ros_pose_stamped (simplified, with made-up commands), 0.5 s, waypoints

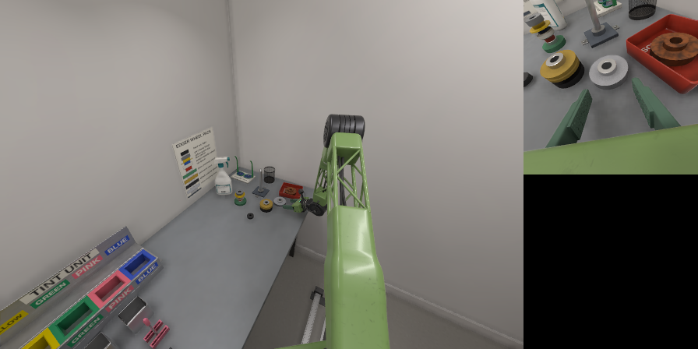R 901 -94 30, 68 54 -50, 62 -78 0, 68. Head -7 33. Camera 28 184 851, 83 -10 -55, -12 -99 0
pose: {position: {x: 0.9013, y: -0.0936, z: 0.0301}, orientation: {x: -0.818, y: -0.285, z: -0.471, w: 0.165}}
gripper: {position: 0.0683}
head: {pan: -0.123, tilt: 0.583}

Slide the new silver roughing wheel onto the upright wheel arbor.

pose: {position: {x: 0.9115, y: -0.0842, z: 0.0680}, orientation: {x: -0.818, y: -0.285, z: -0.472, w: 0.165}}
gripper: {position: 0.0553}
